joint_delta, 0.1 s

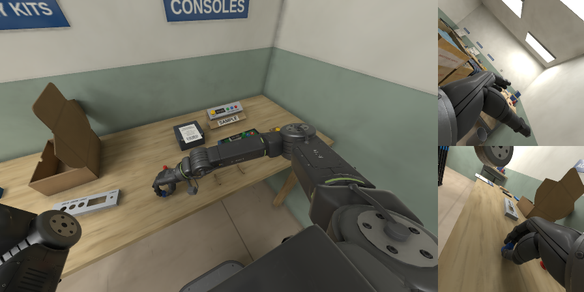R joints 71 39 -94 114 -121 29 -155, 435 39 818, -1 32 -95, 46 85 28, 11, tips 13 28 104, 20 49 105, 5 52 105, -9 35 50, -18 33 46. L joints 58 8 20 131 -60 -71 73, 363 505 1297, 70 70 14, 72 -68 -17, 81, tips 13 10 103, 18 -89 104, 3 -89 105, -11 -90 102, -24 -88 86. Torso joints 635. Base. Head -25 45. Camera 127 -34 1308, 64 -30 -71, -42 -91 0

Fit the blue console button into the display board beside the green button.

R513516509519507514512489t500503499i500499499m500498499r500500500l500500501 E501500
